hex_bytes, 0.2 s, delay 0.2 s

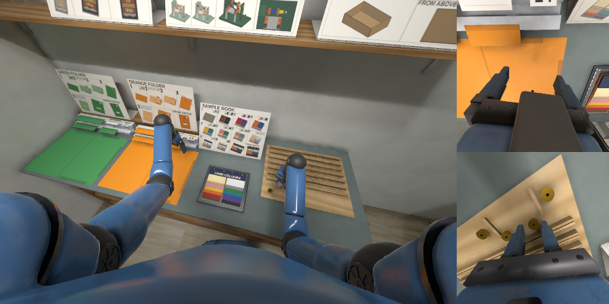R 293 780 345, 0 100 -1, -83 1 55, 34. L -305 721 549, 1 100 8, 91 2 -41, 94. Base. Camera 833, 0 81 58, 100 0 0

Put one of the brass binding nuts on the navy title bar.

7F880580C800800800A37800800800800800800000800800800
